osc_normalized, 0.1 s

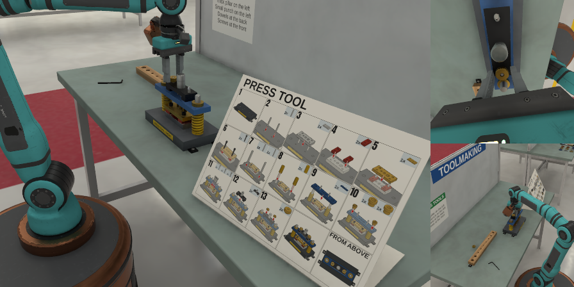R 321 -338 1027, 0 0 -100, -97 26 0, 35. Base. Camera -568 -1053 1418, 74 47 -48, 54 -84 3

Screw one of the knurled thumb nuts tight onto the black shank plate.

[0.000, 0.000, 0.000, -0.002, -0.008, 0.319, 0.73, 0.000, 0.000, 0.000]
